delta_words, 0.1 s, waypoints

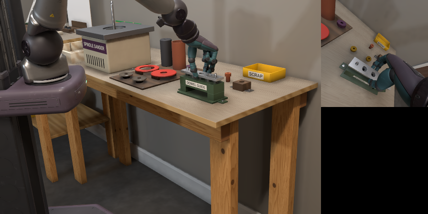R 112 342 1232, 0 100 0, 80 0 61, 31, tips 15 23 124, 24 69 125, 6 69 125, -10 43 56, -22 42 51. Base. Camera 421, -2 34 94, 100 6 0

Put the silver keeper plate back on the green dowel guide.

R right 0 open 13t500494500i500506500m500506500r500498504l500499504 B500500500
